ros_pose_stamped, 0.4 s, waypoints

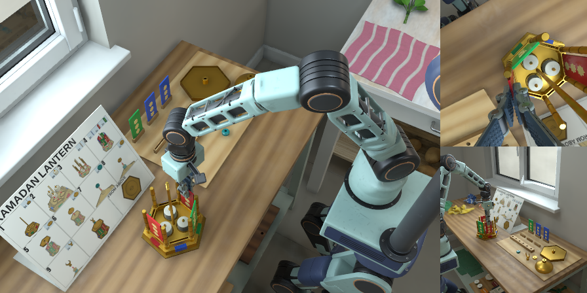R 466 237 139, 0 0 -100, 20 98 0, 3. Base. Camera 70 757 1242, 29 -51 -81, -87 -50 1
pose: {position: {x: 0.4660, y: 0.2366, z: 0.1394}, orientation: {x: -0.101, y: -0.995, z: 0.001, w: 0.002}}
gripper: {position: 0.0026}
base: {forward: 0.0000, left: 0.0000, turn_left: 0.000}

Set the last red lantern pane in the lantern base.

pose: {position: {x: 0.4662, y: 0.2368, z: 0.1374}, orientation: {x: -0.101, y: -0.995, z: 0.001, w: 0.002}}
gripper: {position: 0.0146}
base: {forward: 0.0000, left: 0.0001, turn_left: 0.000}
